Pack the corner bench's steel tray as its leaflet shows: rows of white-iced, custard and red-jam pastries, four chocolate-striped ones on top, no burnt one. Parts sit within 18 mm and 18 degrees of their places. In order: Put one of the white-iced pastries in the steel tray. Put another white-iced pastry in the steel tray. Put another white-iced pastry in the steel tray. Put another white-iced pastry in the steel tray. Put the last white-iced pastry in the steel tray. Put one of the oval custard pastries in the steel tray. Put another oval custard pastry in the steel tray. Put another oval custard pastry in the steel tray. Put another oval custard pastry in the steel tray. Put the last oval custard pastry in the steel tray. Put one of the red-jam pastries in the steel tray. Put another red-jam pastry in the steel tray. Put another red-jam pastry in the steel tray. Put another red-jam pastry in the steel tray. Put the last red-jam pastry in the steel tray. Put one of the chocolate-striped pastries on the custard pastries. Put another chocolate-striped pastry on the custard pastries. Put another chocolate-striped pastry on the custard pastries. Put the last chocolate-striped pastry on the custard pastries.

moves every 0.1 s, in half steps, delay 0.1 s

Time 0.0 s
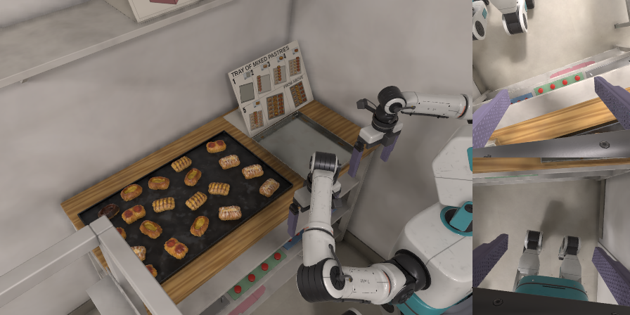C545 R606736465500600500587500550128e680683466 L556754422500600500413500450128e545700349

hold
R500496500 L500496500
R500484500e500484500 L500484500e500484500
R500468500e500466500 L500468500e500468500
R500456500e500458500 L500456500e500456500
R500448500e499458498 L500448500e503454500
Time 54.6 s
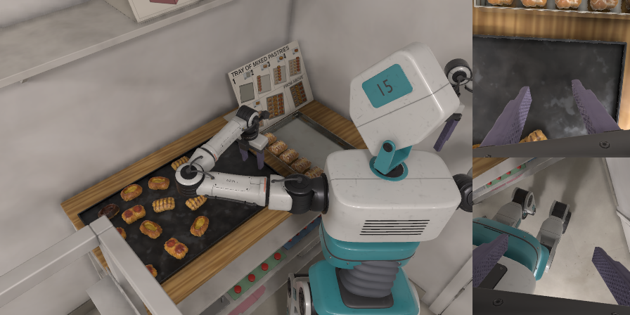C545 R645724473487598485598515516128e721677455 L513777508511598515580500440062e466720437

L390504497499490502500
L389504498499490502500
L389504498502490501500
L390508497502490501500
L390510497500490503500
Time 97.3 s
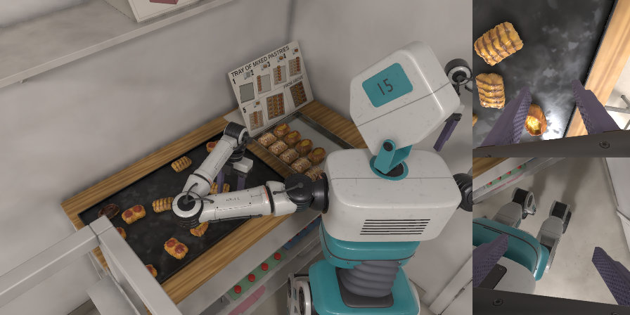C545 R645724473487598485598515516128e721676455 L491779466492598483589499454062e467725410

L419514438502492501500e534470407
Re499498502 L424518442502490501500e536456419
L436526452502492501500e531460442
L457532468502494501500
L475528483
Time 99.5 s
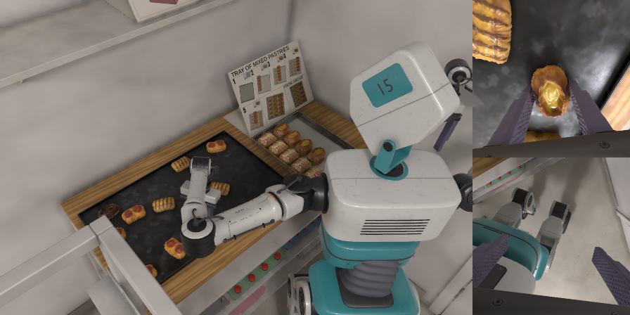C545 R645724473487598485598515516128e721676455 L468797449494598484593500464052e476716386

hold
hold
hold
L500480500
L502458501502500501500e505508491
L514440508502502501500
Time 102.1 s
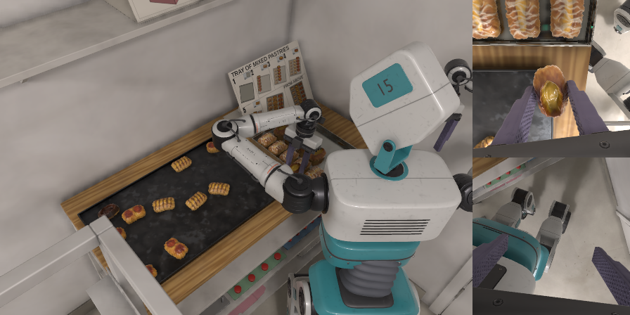C545 R645724473487598485598515516128e721676455 L556778499488598486576500435047e493717485

L592506558501510498500
L591508560501510498500
L588512563501510498500
L584516562502510497500
L576522558502508497500
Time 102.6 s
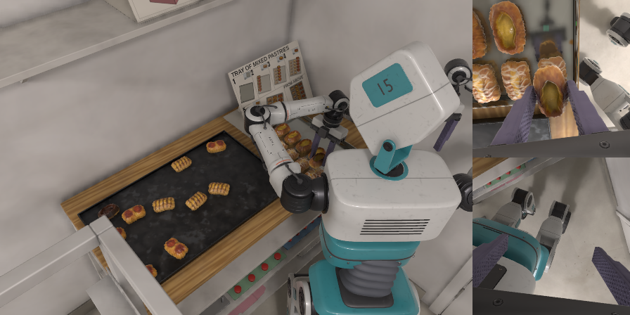C545 R645724473487598485598515516128e721676455 L582780515486598487570500429047e520715499

L558530546501508498500
L536534531503506500500
L516524518
hold
hold
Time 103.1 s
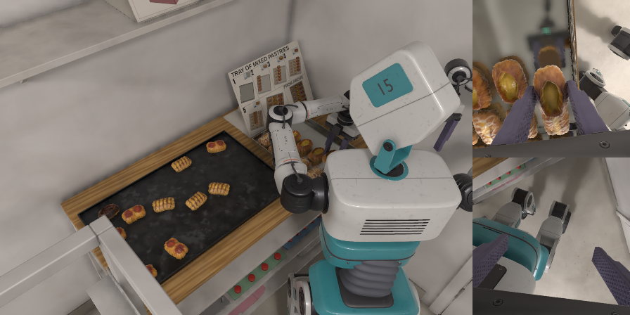C545 R645724473487598485598515516128e721676455 L595787525486598488566501425047e536718502

hold
hold
L500500500
L500512500498500499500
L500534503498502499500
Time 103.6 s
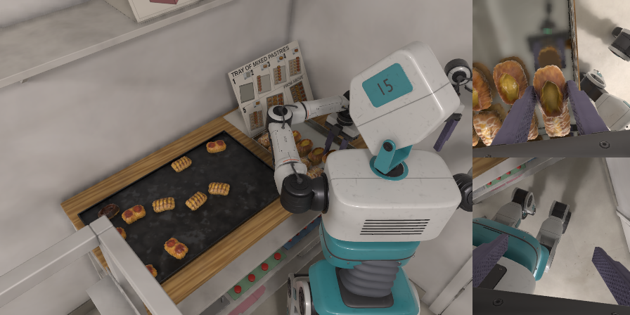C545 R645724473487598485598515516128e721676455 L595787525487598489566501425047e536718502

L499546504
L500544500
L500530500
hold
L500502500
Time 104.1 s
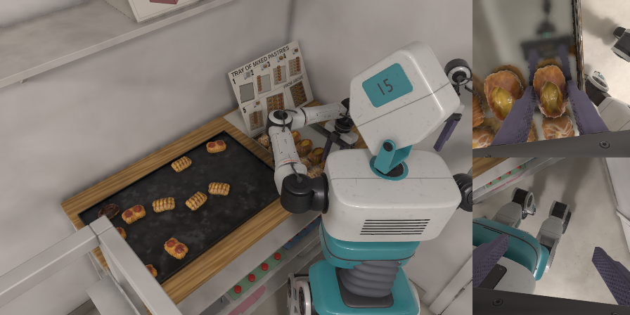C545 R645724473487598485598515516128e721676455 L595797526487598488565500424047e536723502

hold
hold
L500500500500500500515
hold
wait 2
L500484500500498500500
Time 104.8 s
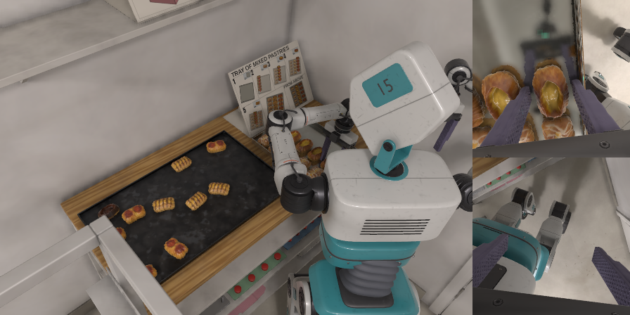C545 R645724473487598485598515516128e721676455 L595797526487598489565500424062e536724502

L498454499500496500500
L482436488499490502500
L452438467496480502500
L428450453495472503500
L415466443493470505500
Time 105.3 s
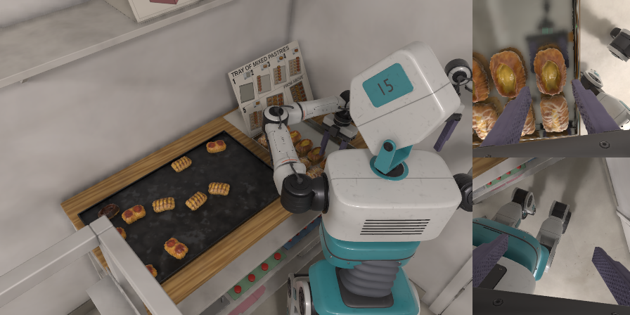C545 R645724473487598485598515516128e721676455 L591785522487598487572500430062e530718501

L412480437493470505500
L410486436492470504500
L407488436492470504500
L407492436491470505500
L409494438491470505500
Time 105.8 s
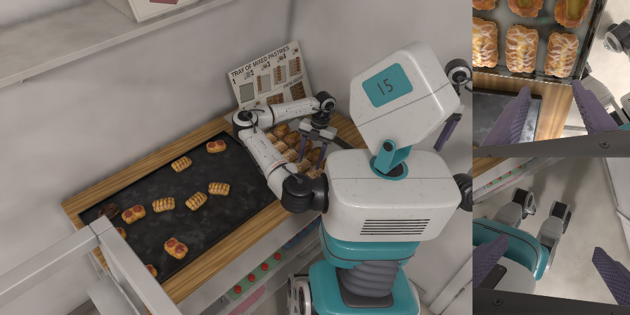C545 R645724473487598485598516516128e721676455 L567779506489597479588499453062e504716492

L409496438492468504500e414496429
L409496438492468504500
L410496436490470503500
L410498436492470501500
L410500436492470501500
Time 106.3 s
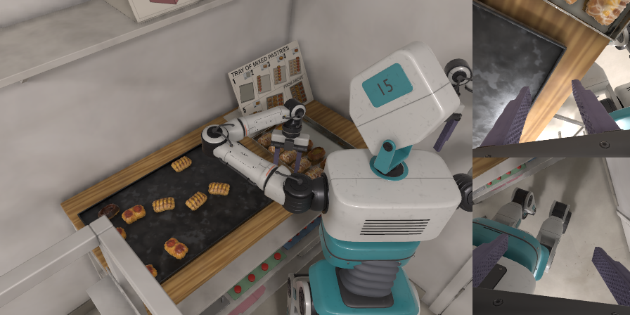C545 R645724473487598485598516516128e721676455 L542777489495595470598499480062e481716472

L411500439490472503500
L411500439492472501500
L411500439492470501500
L412500437492470501500
L411500439492472501500
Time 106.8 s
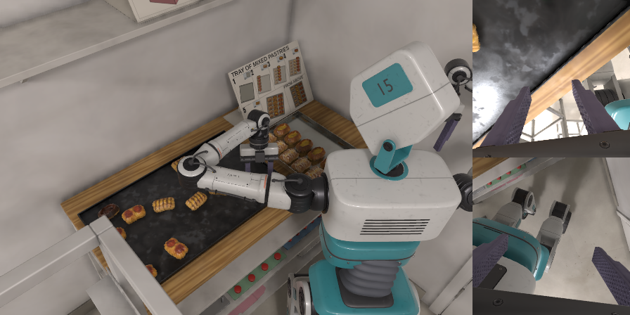C545 R645724473487598485598516516128e721676455 L518777472504593464600499508062e467719439

L412502440492472501500
L412502440493470499500
L412502440493470499500
L412504440493472499500
L412504440493472499500e522472428
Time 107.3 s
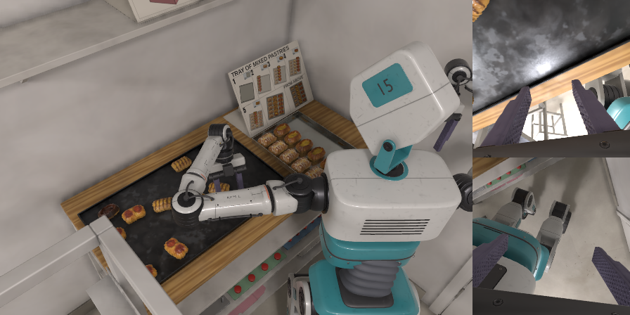C545 R645724473487598485598516516128e721676455 L494778456517590461593498536062e467720409

L414504441493472499500e522448441
L414506441493472499500e520444459
L412508443494472498500e517444475
L412510443497472498500e516442487
L414514444496474499500e511442506
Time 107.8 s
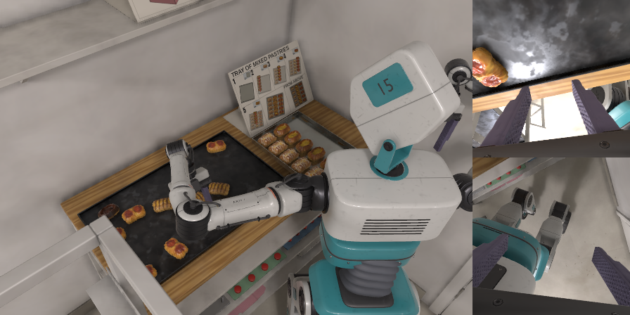C545 R645724473487598485598515516128e721676455 L471779439530587461580499560062e473708395

L417518447496474499500e501464518
L431524455496476499500
L449532467497480498500
L472530480498488499500
L488516493499496502500
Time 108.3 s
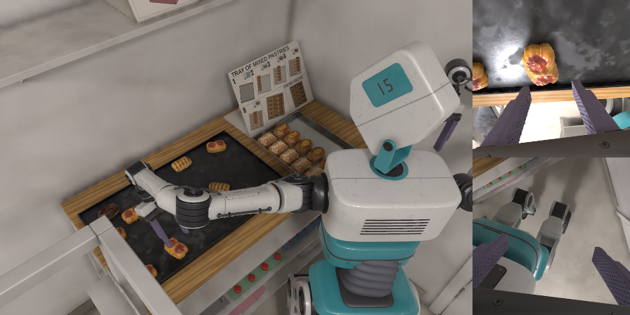C545 R645724473487598485598515516128e721676455 L451785426542585467563499578062e472702398

hold
hold
hold
L503524500500502500500
L503544500499504502500
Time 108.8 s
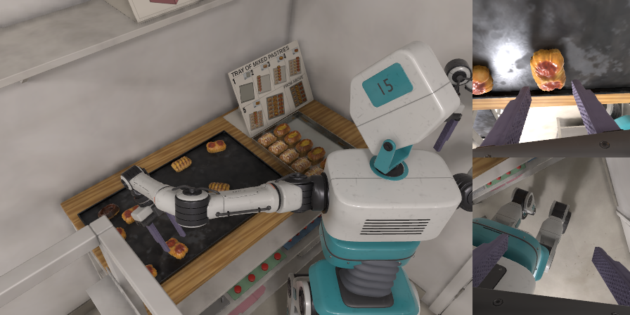C545 R645724473487598485598515516128e721676455 L450787425542585467562500579062e472702399

L502546501
L500534500
L500518500
L500506500
hold
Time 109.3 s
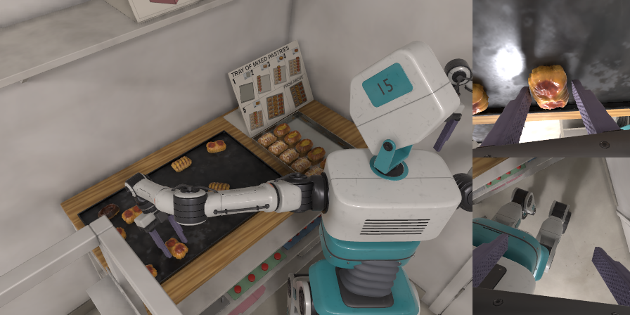C545 R645724473487598485598515516128e721676455 L450796425541585466563501578062e471705402

hold
L500498500500500500484
hold
L500500500
hold
hold
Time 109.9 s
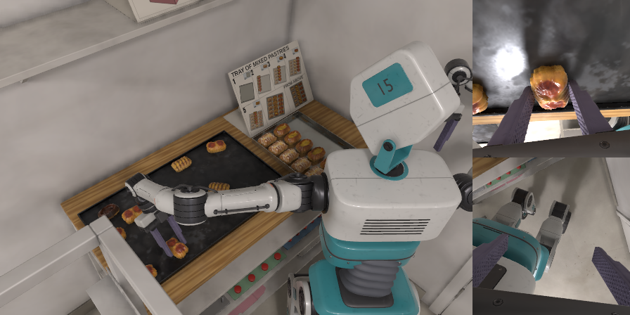C545 R645724473487598485598515516128e721676455 L450796425541585466563501578051e471705402

hold
hold
hold
L500480500503500500500
L502458501
L512440514500494500500
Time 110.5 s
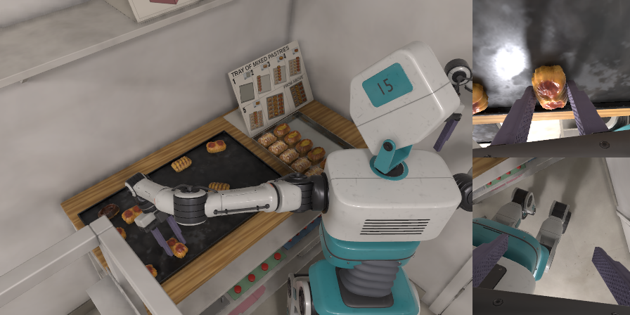C545 R645724473487598485598515516128e721676455 L450794425541585467563500578047e471704401

L525436533498488499500e507492488
L542450559498484499500
L559466580501480498500
L565478588501478498500
L566486591501478498500
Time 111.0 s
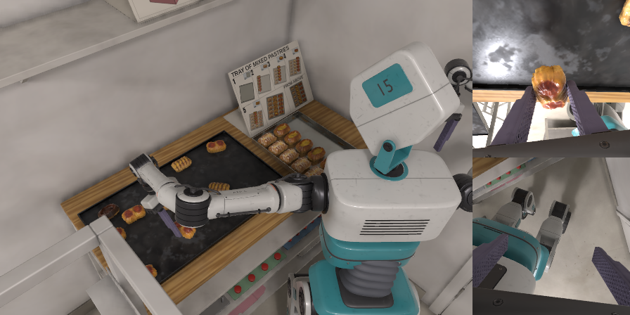C545 R645724473487598485598515516128e721676455 L459781437544585472554500584047e472702399

L566490594500478497500
L566492594500478497500e486522527
L567494592500478500500e487524526
L566494591500478500500
L566494591501476498500
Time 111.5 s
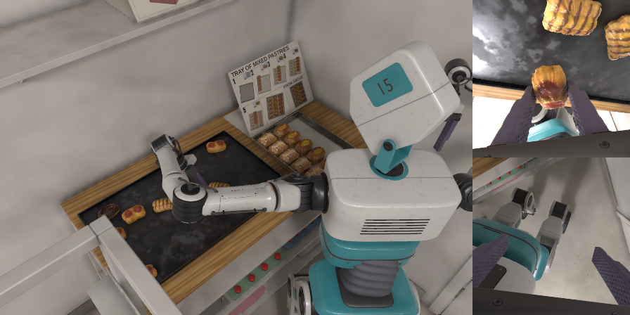C545 R645724473487598485598515516128e721676455 L477778462549585481536500593047e469706406

L566494594501476498500
L566496591501478498500
L566498591501478498500
L566498591500478500500
L566498591500478500500
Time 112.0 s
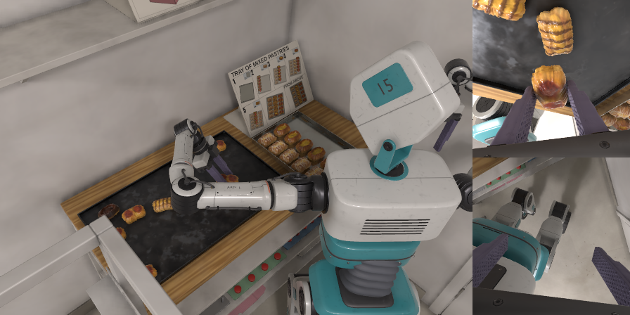C545 R645724473487598485598515516128e721676455 L495777487552585492515500599047e466713418

L564498592501478498500
L564498592501478498500
L564498592503478500500
L566500591503478500500
L566500591500478500500
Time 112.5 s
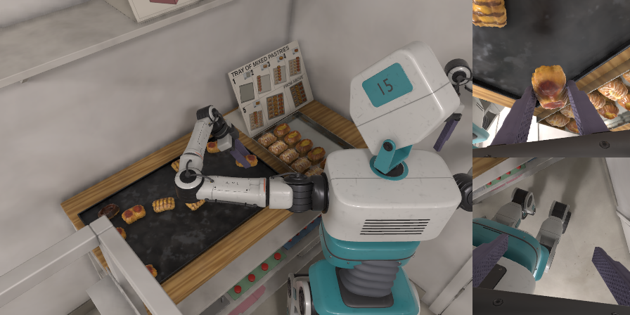C545 R645724473487598485598515516128e721676455 L513776512553585503495500600047e466724436

L564500592500478500500e523522577
L564500592501478498500e527518572
L563500591503476500500
L564502590502476501500
L566502591500478500500
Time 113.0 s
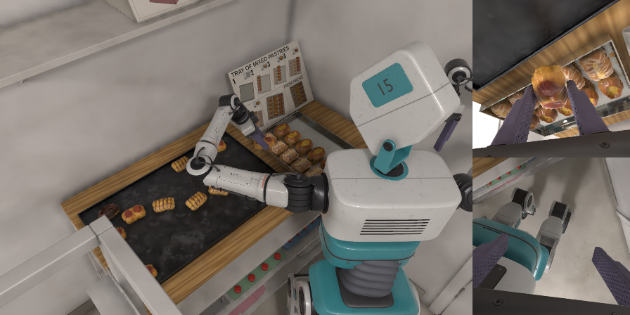C545 R645724473487598485598515516128e721676455 L531776537552585514475500597047e474731457

L564502592501478498500
L563504591502478501500
L563504591502478501500
L564508590502478501500
L563510591503478500500
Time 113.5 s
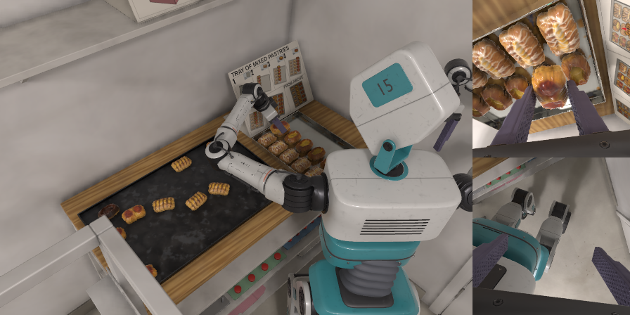C545 R645724473487598485598515516128e721676455 L548777562548585523456500590047e488734478

L561510590503478500500
L560516589500478500500
L555520582502480501500
L543528562502482501500
L528532542503486500500
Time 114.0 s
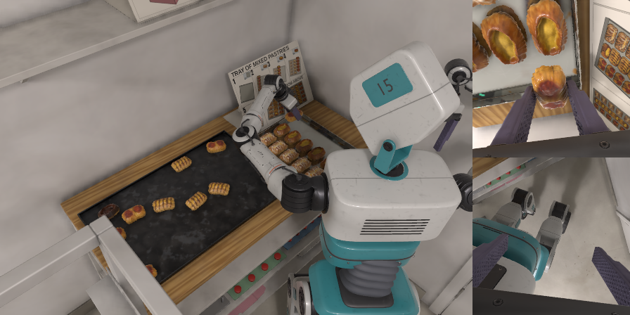C545 R645724473487598485598515516128e721676455 L566781586542585532439501579047e511733495

L510522523503492500500
L501510508
hold
hold
L498500499
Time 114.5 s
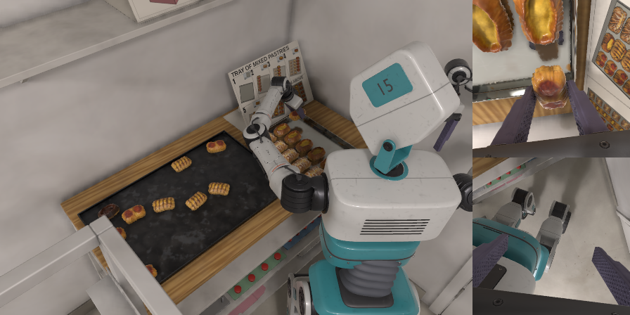C545 R645724473487598485598515516128e721676455 L569785592540584535434500575047e518734497

L498506499
L500530500499500502500
L500550500
L503550500
L500536500
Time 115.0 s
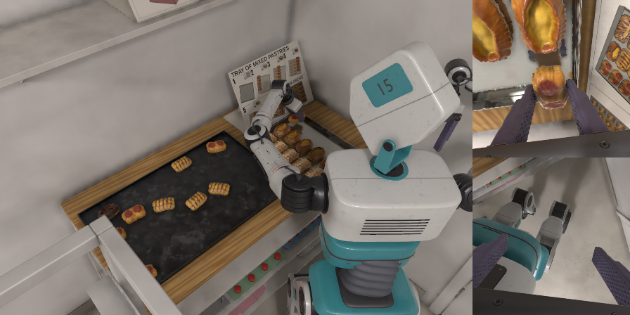C545 R645724473487598485598515516128e721676455 L569791592540585535434500575047e519736497

L500518500
hold
hold
L497500500500500500515
hold
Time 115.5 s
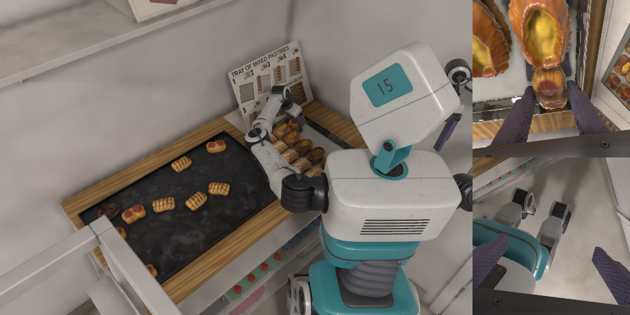C545 R645724473487598485598515516128e721676455 L570796592540585535434500575047e519738497

hold
hold
hold
L500480500
L498452499499500502500
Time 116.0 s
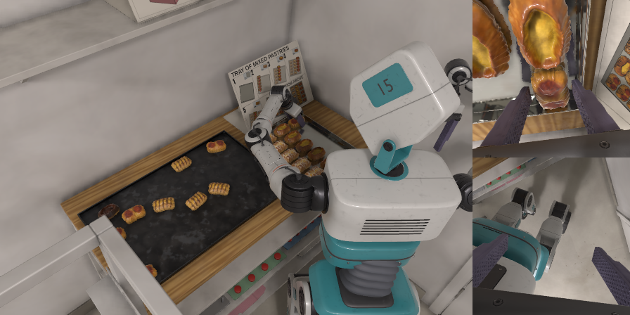C545 R645724473487598485598515516128e721676455 L569796592540585535434500575062e519738497

L478436483498500503500
L451440459495500506500
L429458438491500508500
L421472429491500508500
L419482425491502508500
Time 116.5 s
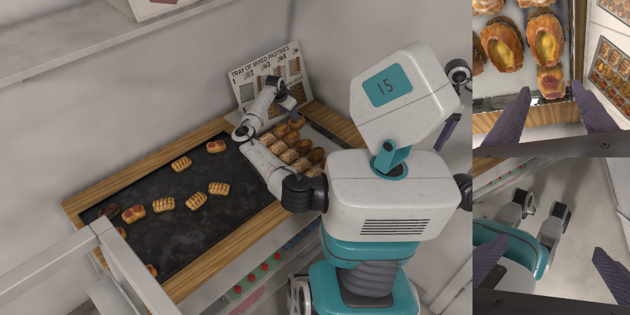C545 R645724473487598485598515516128e721676455 L558782582535588532434499575062e508732493

L417488424491502508500
L417492424491500508500
L417494424490500510500
L416496423488502508500
L416498423488502508500
